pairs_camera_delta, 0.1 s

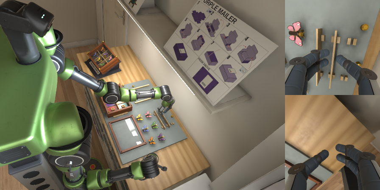R 33 422 1071, -11 65 75, -33 69 -64, 14, tips 0 -16 146, 12 15 147, -12 15 147. L 152 125 1405, -23 68 69, 87 -17 46, 14, tips 0 16 146, 12 -15 146, -12 -15 147. Base. Camera 1982, 11 -65 -75

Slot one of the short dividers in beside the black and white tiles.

R: position x=+0 y=+0 z=+0 grip=-1 thumb thumb_x=+0 thumb_y=+0 thumb_z=+0 index index_x=+0 index_y=+0 index_z=+0 middle middle_x=+0 middle_y=-1 middle_z=+0 | L: position x=-2 y=+13 z=+15 rotation rx=+0.0 ry=+0.1 rz=+0.0 grip=-1 thumb thumb_x=+0 thumb_y=+0 thumb_z=+0 index index_x=+0 index_y=+0 index_z=+0 middle middle_x=+0 middle_y=+0 middle_z=+0 | base forward=+0 left=+0 turn_left=+0.0
